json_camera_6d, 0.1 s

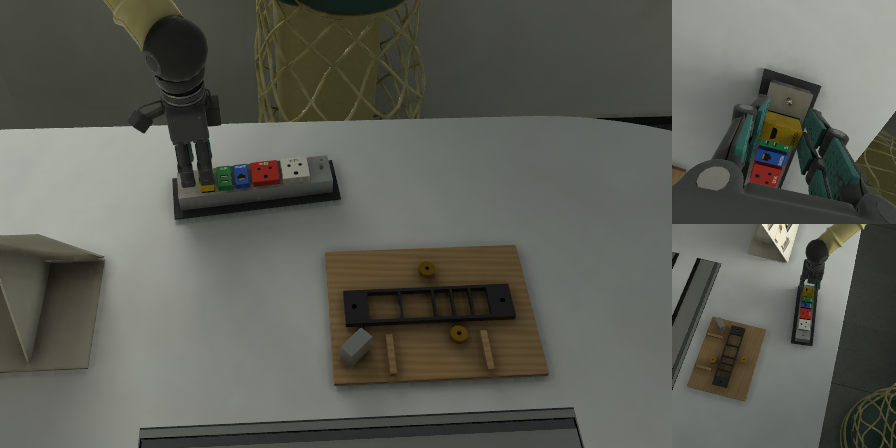R -226 -96 1186, -3 62 79, -17 -78 61, 44. Base. Camera 969, 2 -61 -79
{"arm": {"position": [-0.226, -0.096, 1.186], "rotation": [-0.985, 0.118, -0.127, -0.171, -0.777, 0.605], "gripper": 0.044}, "base": [0.000, 0.000, 0.000]}

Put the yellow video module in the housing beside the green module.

{"arm": {"position": [-0.226, -0.093, 1.191], "rotation": [-0.985, 0.119, -0.127, -0.172, -0.777, 0.606], "gripper": 0.034}, "base": [0.000, 0.000, 0.000]}
